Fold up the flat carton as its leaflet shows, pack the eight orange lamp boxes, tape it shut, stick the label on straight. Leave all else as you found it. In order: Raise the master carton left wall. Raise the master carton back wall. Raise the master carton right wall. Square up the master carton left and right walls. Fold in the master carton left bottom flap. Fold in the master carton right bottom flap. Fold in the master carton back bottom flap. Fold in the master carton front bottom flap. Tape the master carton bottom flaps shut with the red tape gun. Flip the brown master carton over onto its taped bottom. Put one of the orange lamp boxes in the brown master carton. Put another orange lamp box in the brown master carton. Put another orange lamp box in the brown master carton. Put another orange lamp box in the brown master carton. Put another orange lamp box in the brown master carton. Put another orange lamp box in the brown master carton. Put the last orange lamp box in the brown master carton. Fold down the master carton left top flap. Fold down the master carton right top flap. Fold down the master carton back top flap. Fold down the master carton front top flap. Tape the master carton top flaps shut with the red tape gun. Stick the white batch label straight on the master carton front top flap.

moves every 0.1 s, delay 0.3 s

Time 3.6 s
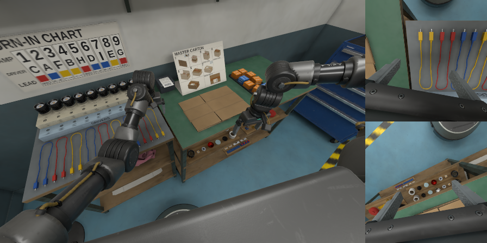C552 R579638343500600500403500477110e628543319 L462638371500600500403500476110e449606298 E486551

hold
R500497500 L500497500
R500491500e500491500 L500491500e500491500
R500483500e500482500 L500482500e500482500
R499475499e500476500 L500475499e500476500
R499471499e501475499 L500471499e500475501
R499473499e500476499 L500473499e500476501
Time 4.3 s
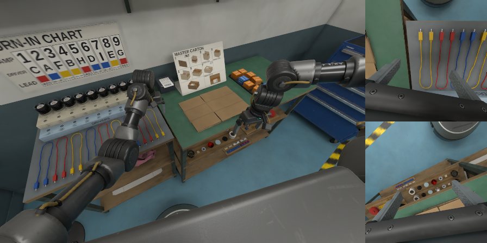C552 R579637343500600500403500477110e628544319 L462638371500600500403500476110e449607298 E486551

R500476500e500477500 L500476500e500477500
R501479500e500478500 L500479500e500478500
R500480500e500479501 L500481500e500479499
R500486500e499483502 L500487500e500482498
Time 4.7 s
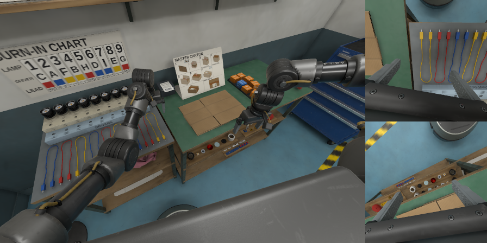C552 R579636343500600500403500477110e628543319 L462637371500600500403500476110e449607298 E486551

hold
L499499500
R500501500
hold
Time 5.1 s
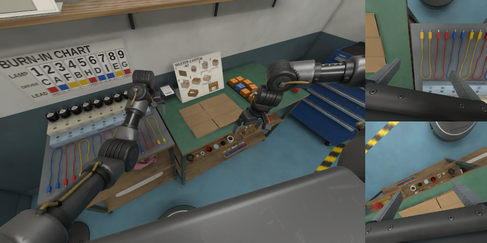C552 R579637343500600500403500477110e628543319 L462638371500600500403500476110e449606298 E486551

hold
hold
B500500497
B501500491
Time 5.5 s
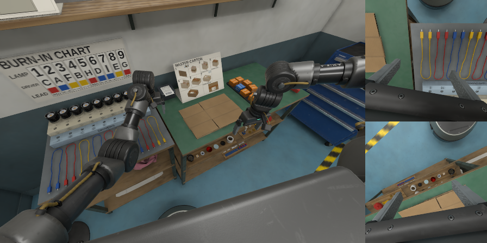C552 R579638343500600500403500477110e628543319 L461639371500600500403500476110e449606297 E486551

B501500482
L501500500 B502500474
R502500499 L502500500 B502500467
B503500460
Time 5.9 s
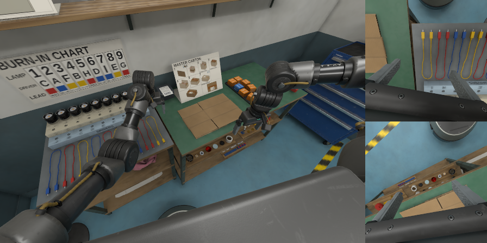C552 R579638343500600500403500477110e629543320 L462639371500600500403500476110e450606298 E486551

L501499500 B503500453
B504500447
B505500440
L501500500 B505500435
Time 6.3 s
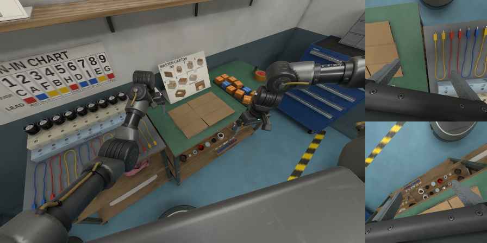C552 R579638343500600500403500477110e628543319 L462639371500600500403500476110e449606298 E486551

R501500499 L501500500 B505500429
B505500426
L501499499 B506500423
B506500421
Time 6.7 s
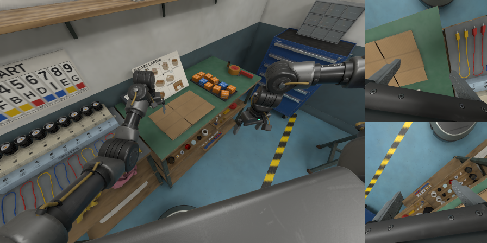C552 R579638343500600500403500477110e626543322 L462639371500600500403500476110e448606296 E486551

B506500417
B506499416
B506499415
B506499415
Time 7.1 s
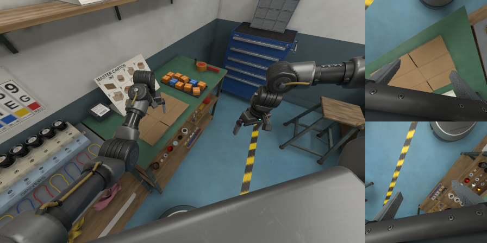C552 R579638343500600500403500477110e626543322 L462639371500600500403500476110e447606296 E486551

B506499416
B506499419
B506499421
B506500424
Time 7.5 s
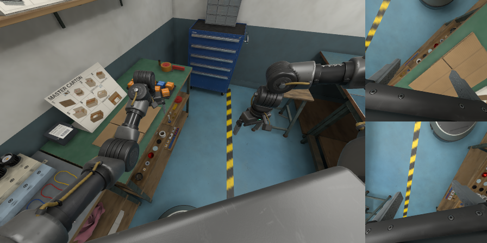C552 R579638343500600500403500477110e625543322 L462639371500600500403500476110e447606296 E486551

B505500428
B505500432
B505500438
R499499500 B504500443
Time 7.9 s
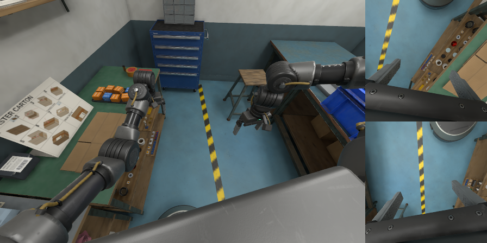C552 R579638343500600500403500477110e629543319 L462639371500600500403500476110e450606298 E486551

B503500448
L499500499 B503500455
B503500462
L498500499 B502500470
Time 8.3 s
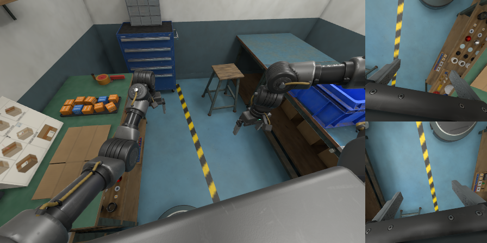C552 R579638343500600500403500477110e627543321 L462639371500600500403500476110e448606297 E486551

B502500478
R498500500 B501500486
L498500500 B501500493
R498499500 B503500499
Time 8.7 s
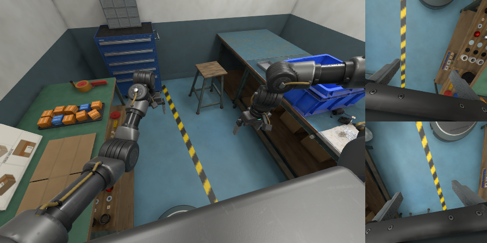C552 R579638343500600500403500477110e627543320 L462639371500600500403500476110e449606297 E486551

R499499500 B508500501
B514500501
B522500502
B529500502
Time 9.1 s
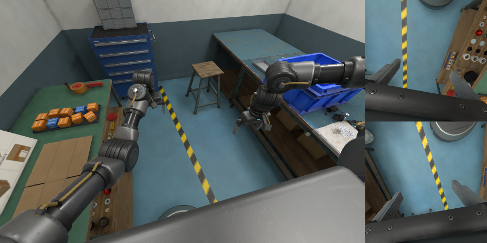C552 R579638343500600500403500477110e628543319 L461638371500600500403500476110e449607298 E486551

B535500502
B540500502
B546500503
B551500504
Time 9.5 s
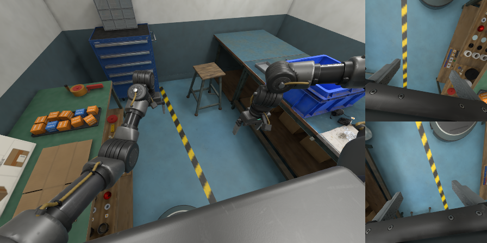C552 R579638343500600500403500477110e629543318 L461639371500600500403500476110e450607296 E486551

B556500504
B560500504
B565500504
B566500504
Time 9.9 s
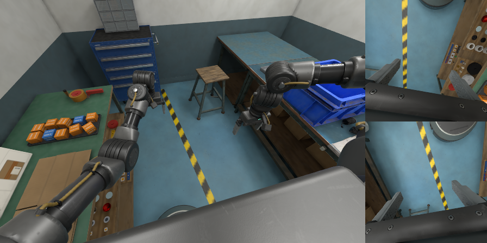C552 R579638343500600500403500477110e629543317 L461638371500600500403500476110e450607296 E486551

B570500505
B571500505
B573500505
B573500505
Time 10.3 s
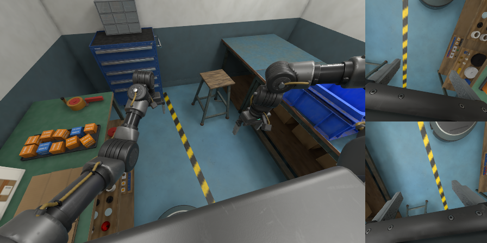C552 R579638343500600500403500477110e629543316 L461639371500600500403500476110e450606294 E486551

B573501505
B572501505
B571500503
B569500503
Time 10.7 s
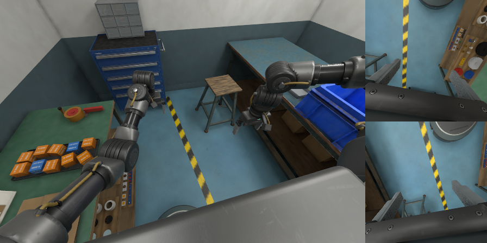C552 R579638343500600500403500477110e629543315 L462639371500600500403500476110e450606294 E486551

B566500504
B563500505
B560500504
B556500504
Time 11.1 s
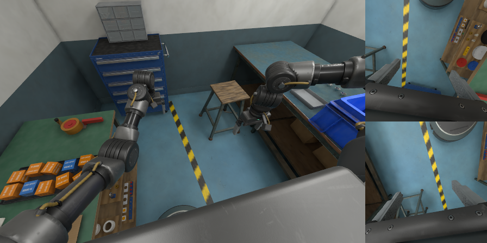C552 R579638343500600500403500477110e628543319 L462639371500600500403500476110e449606297 E486551

B551500503
B546500503
B539500503
B533500502
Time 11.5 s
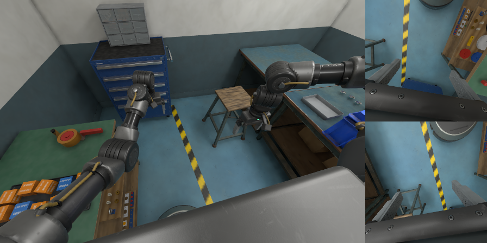C552 R579638343500600499403500477110e629543316 L462639371500600500403500476110e450606295 E486551

B527500502
B520500502
B514500501
B507500500
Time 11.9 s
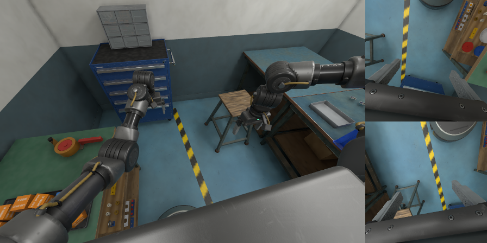C552 R579638343500600499403500477110e628543319 L462639371500600500403500476110e449606297 E486551

B502500501
B500500505
B500500511
B500500518
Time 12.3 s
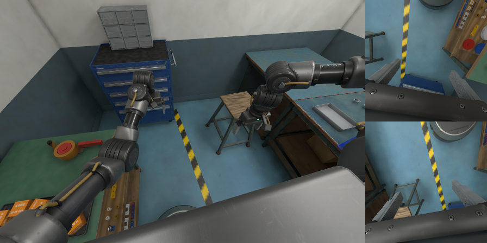C552 R579638343500600499403500477110e628543319 L462639371500600500403500476110e450606297 E486551

B500500525
R498500501 L498500500 B500500531
B500500536
R499499500 B500500541
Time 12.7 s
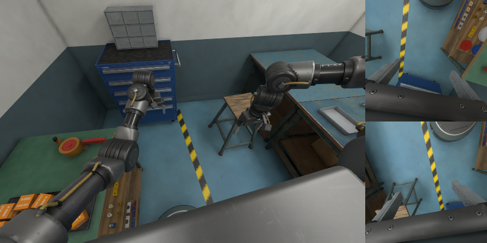C552 R579638343500600500403500477110e629543318 L461639371500600500403500476110e450606298 E486551

L499500499 B499500546
R499500500 B499500551
R499500500 B500500557
B501500561
